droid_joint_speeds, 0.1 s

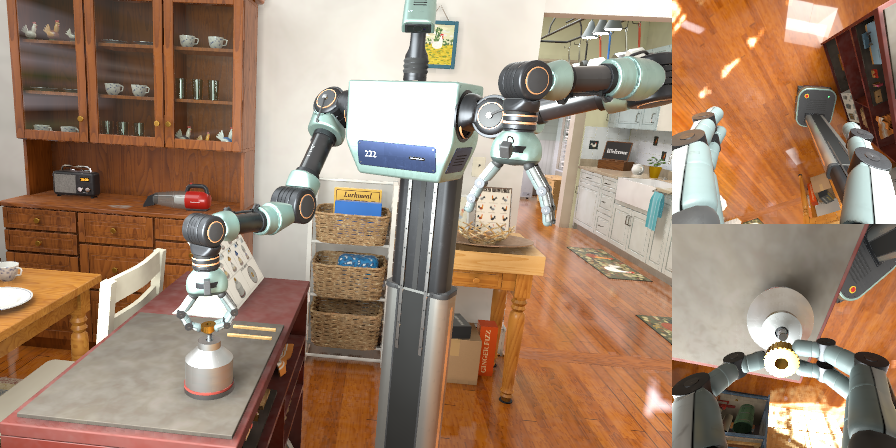R joints 32 -4 60 -1 -95 -137, 577 -195 162, -4 4 -100, -75 66 5, 24, tips 0 -25 130, 12 16 130, -12 17 130. L joints 6 106 130 -74 85 -52, 359 375 500, 0 0 -100, 0 -100 0, 126, tips 0 75 145, 12 -74 147, -12 -74 147. Torso joints 938. Base. Camera 1339 659 667, -81 -55 -21, -57 82 5

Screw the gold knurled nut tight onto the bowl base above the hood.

[-0.28, -0.02, 0.37, -0.15, 0.14, -0.02, 0.93, 0.000, 0.000, 0.000, 0.000, 0.000, 0.000, 0.000, 0.000, 0.000, -0.01, 0.02, 0.00, 0.01, -0.02, 0.00, 0.00, 0.000, 0.000, 0.000, 0.000, 0.000, 0.000, 0.000, 0.000, 0.000, 0.001, 0.000, 0.000, 0.00]
